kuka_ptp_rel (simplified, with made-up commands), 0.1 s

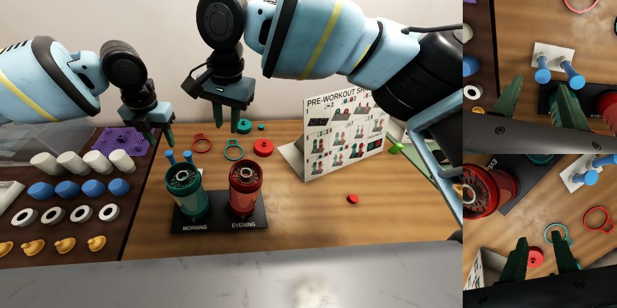R joints 125 13 -85 87 101 -98 105, 482 -10 263, 0 1 -100, 50 87 1, 32. L joints 120 39 -90 101 96 -93 -126, 501 182 193, 0 1 -100, -14 -99 -1, 48. Torso joints 436. Base. Camera 174 -4 521, 63 -4 -77, -6 -100 0

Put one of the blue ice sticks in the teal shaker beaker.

R: PTP_REL {A1 0.04, A2 0.95, A3 -0.77, A4 -1.87, A5 -0.38, A6 0.12, A7 -2.96}
L: PTP_REL {A1 1.04, A2 -0.20, A3 -1.46, A4 0.11, A5 0.49, A6 1.01, A7 -0.12}
SET_torso({t1 -1.5})
